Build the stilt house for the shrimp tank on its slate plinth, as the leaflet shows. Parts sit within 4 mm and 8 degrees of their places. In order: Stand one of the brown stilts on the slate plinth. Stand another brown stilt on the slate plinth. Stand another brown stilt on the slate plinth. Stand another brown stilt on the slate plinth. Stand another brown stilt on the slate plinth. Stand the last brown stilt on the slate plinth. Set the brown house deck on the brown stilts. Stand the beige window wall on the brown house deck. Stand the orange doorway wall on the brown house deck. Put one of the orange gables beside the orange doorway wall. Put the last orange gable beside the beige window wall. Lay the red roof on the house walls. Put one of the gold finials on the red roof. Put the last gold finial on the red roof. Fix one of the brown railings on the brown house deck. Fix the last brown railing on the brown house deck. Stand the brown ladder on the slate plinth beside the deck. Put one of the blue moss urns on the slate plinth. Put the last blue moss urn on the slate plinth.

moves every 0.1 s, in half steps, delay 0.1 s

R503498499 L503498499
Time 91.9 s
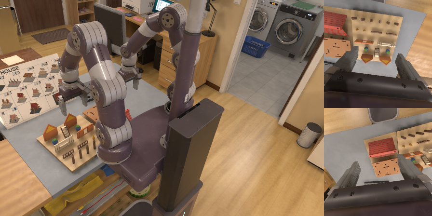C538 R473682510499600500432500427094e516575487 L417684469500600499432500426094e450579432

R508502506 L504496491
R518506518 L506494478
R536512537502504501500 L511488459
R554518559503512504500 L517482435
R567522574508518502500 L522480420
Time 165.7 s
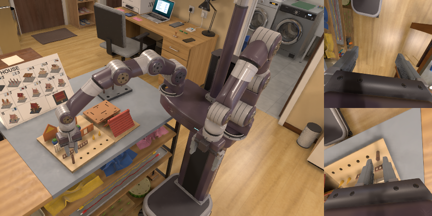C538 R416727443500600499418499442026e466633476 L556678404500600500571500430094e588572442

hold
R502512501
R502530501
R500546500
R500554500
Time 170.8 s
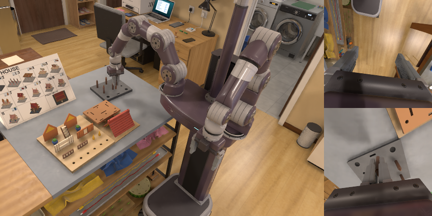C538 R448725589500600499413499450011e480613557 L556678405500600500571500430094e588573442

R522514603
R520524598503502499500
R518532584
R513536553502502501500
R506532520
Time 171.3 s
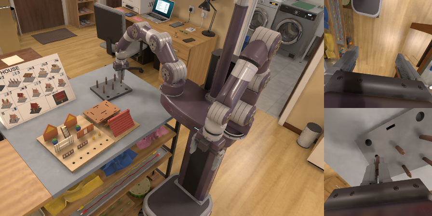C538 R453731614500600499412500452011e484625572 L556678405500600500571500430094e588573442

R501520503
hold
hold
hold
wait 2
R502498496
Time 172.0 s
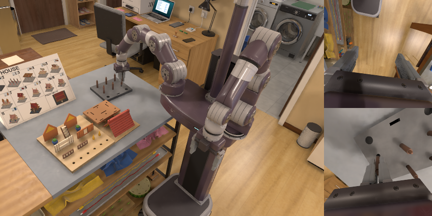C538 R453735615500600500412500452011e484630574 L556678405500600500571500430094e588573442

R500498496
hold
hold
hold
R502502496502500501500
R502506496
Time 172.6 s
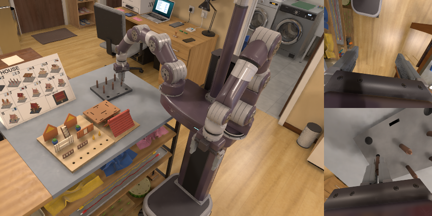C538 R453735615500600500412500452011e484630574 L556678405500600500571500430094e588573442

R501508498502500501500
R501506498
R501508498
R503510499
R503514499
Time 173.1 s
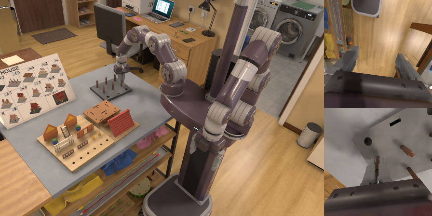C538 R453738615499600501412500452011e484632574 L556678405500600500571500430094e588573442

R501518498
R502512496
hold
hold
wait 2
R501498498500500500540
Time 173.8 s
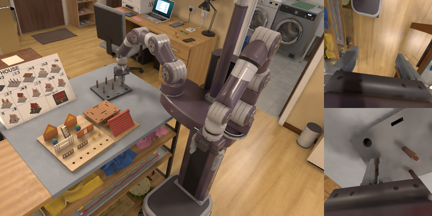C538 R453741615499600501412500452011e483634575 L556678405500600500571500430094e588573442

R501498498500500500540
R501498498500500500540
hold
hold
hold
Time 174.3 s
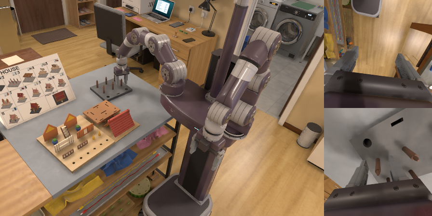C538 R453741615499600501412500452052e483634575 L556678405500600500571500430094e588573442

R501488498
R501472498
R501454498
R503440499
R511438485
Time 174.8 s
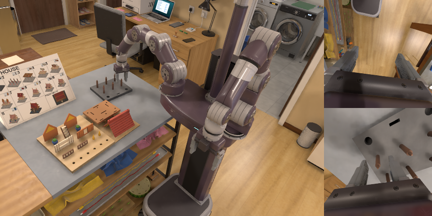C538 R453732615499600501412500452052e484627573 L556678405500600500571500430094e588573442

R528446465
R541462446
R551478435
R546490440
R534494456
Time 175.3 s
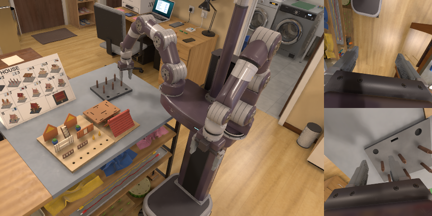C538 R463723602499600501412500452052e490612566 L556678404500600500571500430094e588573442

R518496475
R507498490
R502500496
hold
hold
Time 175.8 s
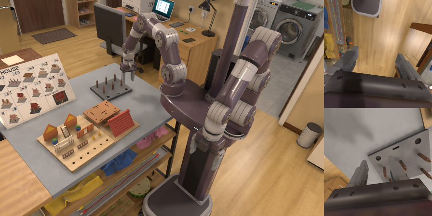C538 R465723599499600501412500452052e491610564 L556678405500600500571500430094e588573442

B496500500
B485499502
B470497503
B457496504
B449496505
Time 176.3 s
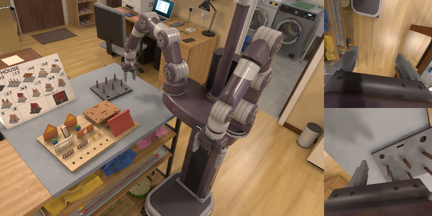C538 R470723604500600501413500451052e495610569 L561679410500600501571500430094e593572447

B445496506
B448496506
B457496505
B470497503
B485499501
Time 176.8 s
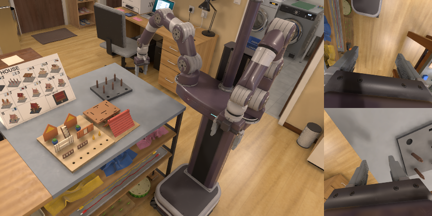C538 R486723624499600500413499450052e511610588 L582678432499600500573500432094e611573468

hold
hold
hold
hold
hold
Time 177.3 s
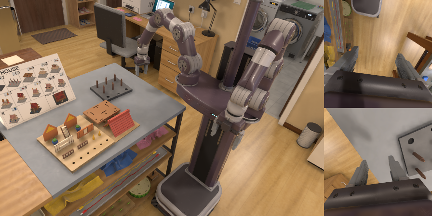C538 R486723624499600501414500450052e513610591 L581679432500600501573500432094e613573471

hold
hold
hold
hold
R501482498
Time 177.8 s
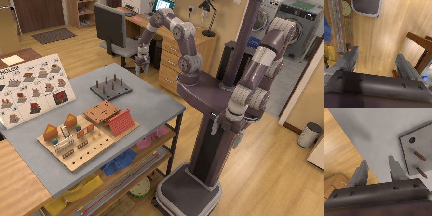C538 R487723624499600501414500450052e513610591 L582678433500600500573500432094e614573471

R500462500
R499434502504500502500
R494420504506498505500
R480448510515496511500
R466486521524494520500
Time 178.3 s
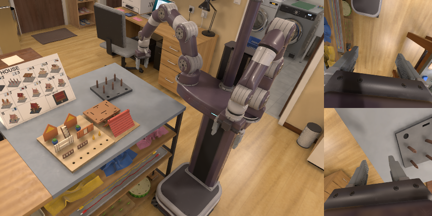C538 R485709626496600505414499449052e517602586 L582678433500600500573500432094e614573471

R460506523526492524500
R461510521527492522500
R462510520529492523500
R463512513528492524500
R463518509528492524500
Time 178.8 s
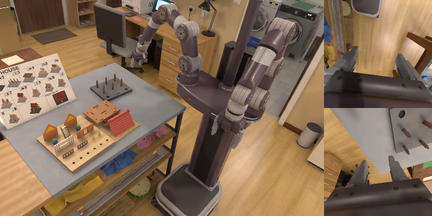C538 R473712632473591531419495442052e516603583 L582678433500600500573500432094e614573471

R463524503526494525500
R456524486516494532500
R448520469504492537500
R449514454495490538500
R451510444488490534500
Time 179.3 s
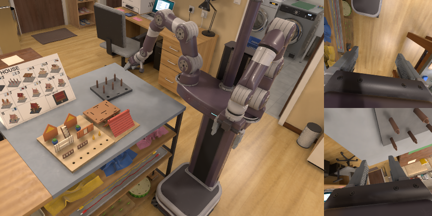C538 R462717629449577538425483436052e513610584 L582678433500600500573500432094e614573471

R457508437483488532500
R460504435479486530500
R466504431477486529500
R472504429474486527500
R476504429473486525500
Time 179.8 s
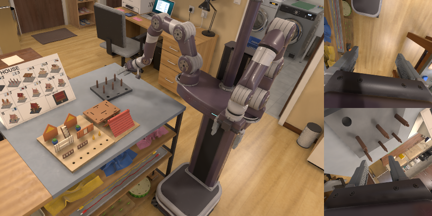C538 R450719610425563517443449435052e509616586 L582678433500600500573500432094e614573471

R481504427472484522500
R485506424469484519500
R489504426470484517500
R494502429470484517500
R497500428468484516500
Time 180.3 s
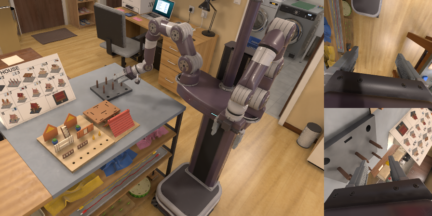C538 R446721591414550490462425446052e506624587 L582678433500600500573500432094e614573471

R500498429468482516500
R505498429467482513500
R510496432467482513500
R511492434467482513500
R514490438468482511500
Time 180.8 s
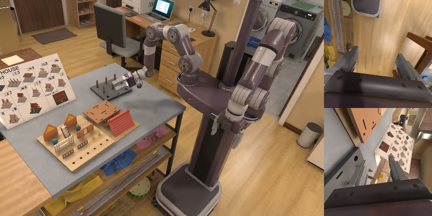C538 R447720573413533464480408466052e503633589 L582678433500600500573500432094e614573471

R518490440468482511500
R521492441468482511500
R522500444471482510500
R518534458479484508500
R512566475486490507500
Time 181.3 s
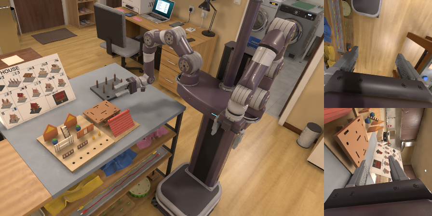C538 R451722558418513444492401489052e500646590 L582678433500600500573500432094e614573471

R506564487492496503500
R504546495
R503522499
hold
hold
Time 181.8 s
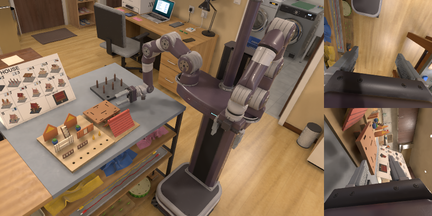C538 R452733557419510442493400493052e500659590 L582678433500600500573500432094e614573471

hold
R501510503502500501500
R500522504
R491520496503502499500
R478512485503502499500
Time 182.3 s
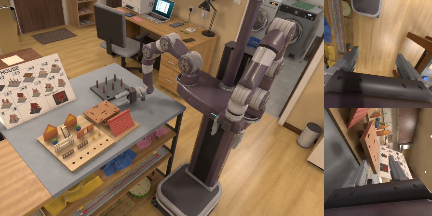C538 R451736557419510443493401492052e500662589 L582678433500600500573500432094e614573471

R473506478
R473502478
R475502482
R481502484
R491500491
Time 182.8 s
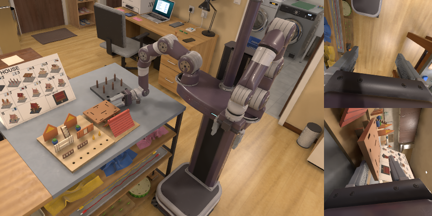C538 R444738552419511443493401491052e495663584 L582678433500600500573500432094e614573471

hold
hold
R503496499
hold
R501498498500500500460
R501498498500500500460
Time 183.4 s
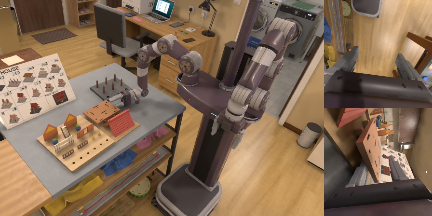C538 R443738552418511443493401491044e494663582 L582678433500600500573500432094e614573471

R503498499500500500460
R503498499500500500486
hold
R502494501499500502500
R502488501
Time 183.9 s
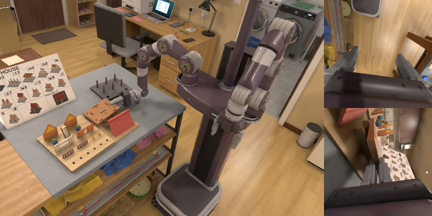C538 R443738552419512443493401491012e494663582 L582678433500600500573500432094e614573471

R502478501
R502462510
R502446532496502505500
R504440557495504506500
R504446580495504506500
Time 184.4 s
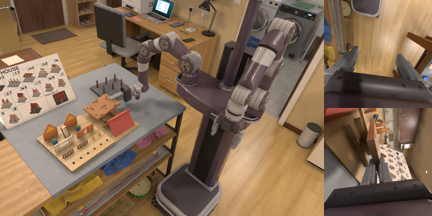C538 R443728558418511444493401491012e496654587 L582678433500600500573500432094e614573471

R505454593495506506500
R504462599495506506500
R503468601493506506500
R503472601495506506500
R500476602495508506500
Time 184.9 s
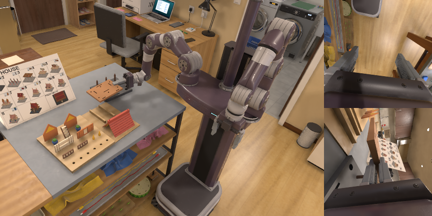C538 R444719585416507447496400495012e506650600 L582678433500600500573500432094e614573471

R498478603495508506500
R498478603495506506500
R498478603496506505500
R502482598496508505500
R511490594496506505500
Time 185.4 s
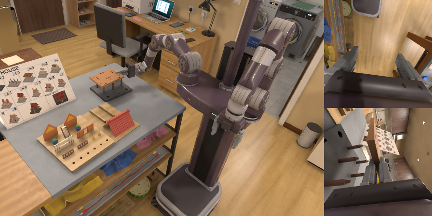C538 R444715610413503450498400498012e512654608 L582678433500600500573500432094e614573471

R515504571496504505500
R510518536
R503520508
R501508498
hold
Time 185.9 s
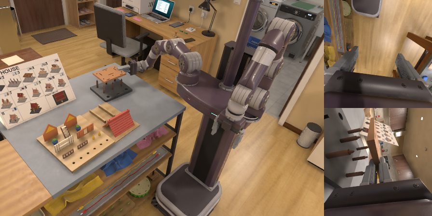C538 R446719622412502452499400499012e517664612 L582678433500600500573500432094e614573471

hold
R503494499497500505500
hold
R501496498
hold
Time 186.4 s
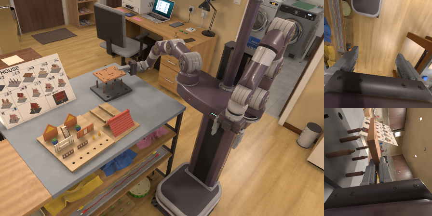C538 R446719623412500452500400499012e517665612 L582678433500600500573500432094e614573471

R502504492496500503500
R503520488
R503524488
R503514493498502504500
R502504496
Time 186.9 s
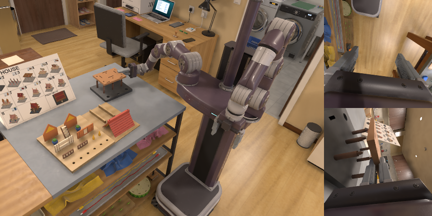C538 R446724621412500452500400500012e517669611 L582678433500600500573500432094e614573471

R502504496
R501508498
R503510499
R504512497496500503500
R502512496
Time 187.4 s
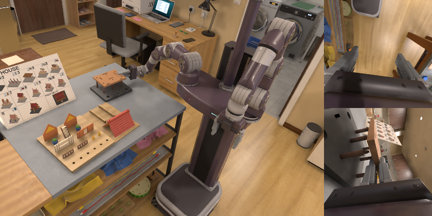C538 R447727621412500453500400500012e518673610 L582678433500600500573500432094e614573471

R501512498
R501510498
R502504496
R502498496
hold
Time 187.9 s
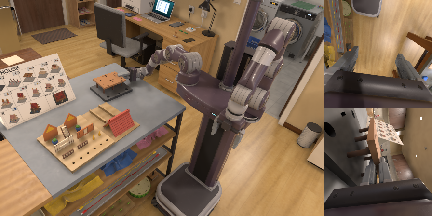C538 R446730621412499453501400500012e518679609 L582678433500600500573500432094e614573471

hold
hold
R501498498500500500510
hold
R502498496
hold
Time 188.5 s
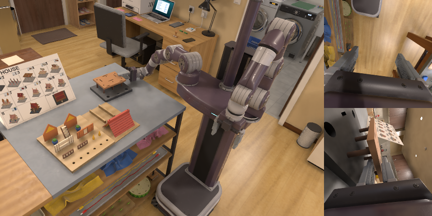C538 R446731621412499453501400500022e518679609 L582678433500600500573500432094e614573471

R510498502
R523498511
R538490518
R547476522
R540448519
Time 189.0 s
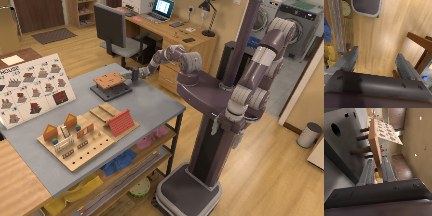C538 R451730624412499453501400500022e521679610 L582678433500600500573500432094e614573471

R518414509
R490398502506502501500
R463404503518506504500
R445424505525510508500
R432450508531514510500
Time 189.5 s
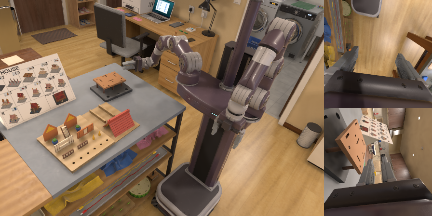C538 R453710627410501456502400494022e521655614 L582678433500600500573500432094e614573471

R430468509532516511500
R430470509533518509500
R435470507534518507500
R436472505534516507500
R437470503534516507500
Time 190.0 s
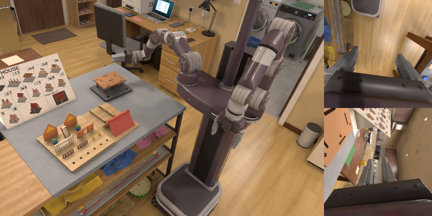C538 R434700630405504470507407464022e512645609 L582678433500600500573500432094e614573471

R435470502535518506500
R436470500536518504500e472480465 Le501500498
R437470497536518504500
R441468494535518501500
R441470494536518499500
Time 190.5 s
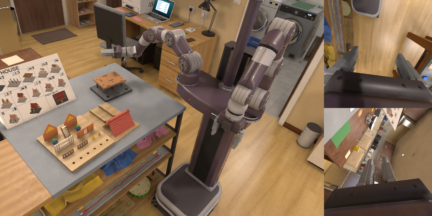C538 R414691630401507489503426433022e503638599 L582678433500600500573500432094e614572471

R441472490536516499500
R439476484535516497500
R440482478535516492500
R442488473536516490500
R446492465535516488500
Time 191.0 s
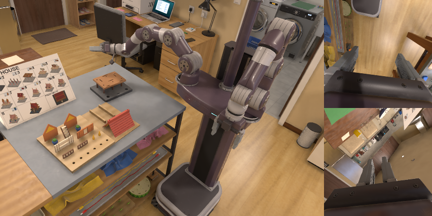C538 R398686627401511506489452413022e495634588 L582678433500600500573500432094e614572471

R445494456534514485500
R447498444533510482500
R450502432530508479500
R454506419529504476500
R460510408526500473500
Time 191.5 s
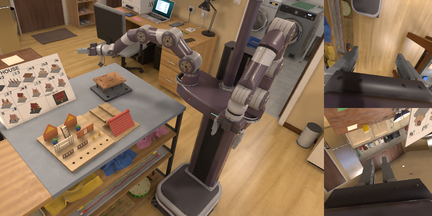C538 R383686613405523521475483405022e487631573 L582678433500600500573500432094e614572471

R465514397524494472500
R474516390520490472500
R482516389515486474500
R487512388508482477500
R491512387505478480500
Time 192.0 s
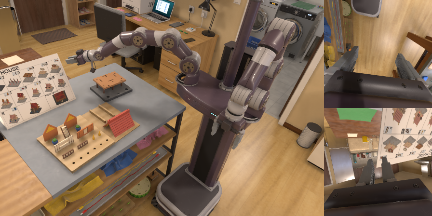C538 R375690587411541521480505402022e484630560 L582678433500600500573500432094e614572471

R497514386505478480500
R502518388505478480500
R507522386505476480500
R513526389507478481500
R517524399507478481500e488490459 Le500502500
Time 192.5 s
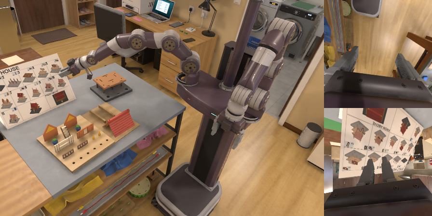C538 R373696553419558504504513401022e481628546 L582678433500600500573500432094e614572471

R522526402507478481500e489490462
R528526398507476481500
R534526392507474481500
R539528390509472480500
R540524393509472482500
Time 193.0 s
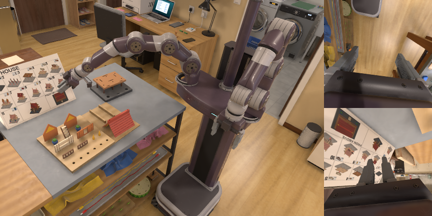C538 R379703529429571493526517405022e480627537 L582678433500600500573500432094e614573471

R541518391501470485500
R542514389491468487500
R540504388486466491500
R536494387484466497500
R534486386482466500500
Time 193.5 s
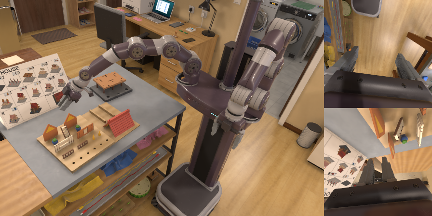C538 R390709495445579472556510418022e482630525 L582678433500600500573500432094e614573471

R532486387480466504500
R529508397480470504500
R523538418483476503500
R513570453489484504500
R505588485
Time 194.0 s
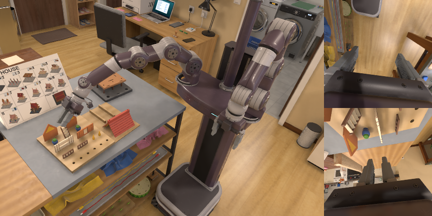C538 R397711470454572448575501434022e483640520 L582678433500600500573500432094e614573471

R502574501497500501500
R502548505
R500520504
hold
hold
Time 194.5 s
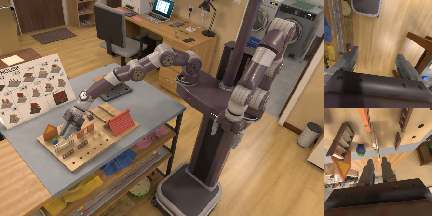C538 R397728468455571446577500436022e482655519 L582678433500600500573500432094e614573471

hold
hold
hold
R505496504
hold
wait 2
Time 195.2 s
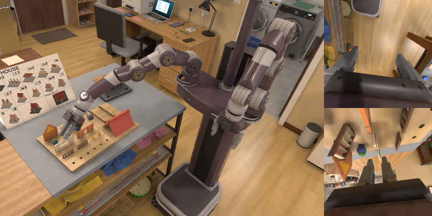C538 R397728468454570446577500436022e482655520 L582678433500600500573500432094e614573471

R503500499
R504512497
R504526495
R504530495
R503526499
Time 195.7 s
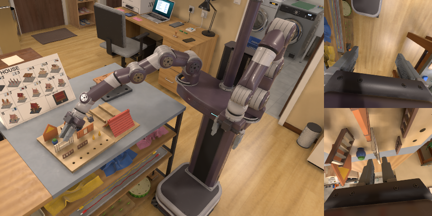C538 R398733467454571446577500436022e482660519 L582678433500600500573500432094e614573471

R502512501
hold
hold
hold
hold
R502498501500498500478
